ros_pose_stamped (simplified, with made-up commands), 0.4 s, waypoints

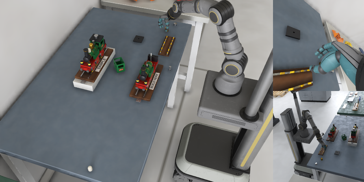R 481 -288 89, 0 0 -100, 78 -63 0, 34, tips 13 16 104, 20 62 105, 6 63 105. Base. Camera 184 1091 1061, 22 -64 -74, -95 -32 -1
pose: {position: {x: 0.4808, y: -0.2883, z: 0.0895}, orientation: {x: -0.902, y: -0.431, z: 0.002, w: 0.002}}
gripper: {position: 0.0340}
thumb: {thumb_x: 0.0127, thumb_y: 0.0160, thumb_z: 0.1042}
index: {index_x: 0.0205, index_y: 0.0624, index_z: 0.1049}
middle: {middle_x: 0.0056, middle_y: 0.0627, middle_z: 0.1051}
base: {forward: 0.0000, left: 0.0000, turn_left: 0.000}

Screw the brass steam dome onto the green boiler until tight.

pose: {position: {x: 0.4822, y: -0.3857, z: 0.0589}, orientation: {x: -0.923, y: -0.386, z: 0.002, w: 0.001}}
gripper: {position: 0.0342}
thumb: {thumb_x: 0.0128, thumb_y: 0.0158, thumb_z: 0.1042}
index: {index_x: 0.0204, index_y: 0.0625, index_z: 0.1049}
middle: {middle_x: 0.0056, middle_y: 0.0628, middle_z: 0.1051}
base: {forward: 0.0000, left: -0.0001, turn_left: 0.000}
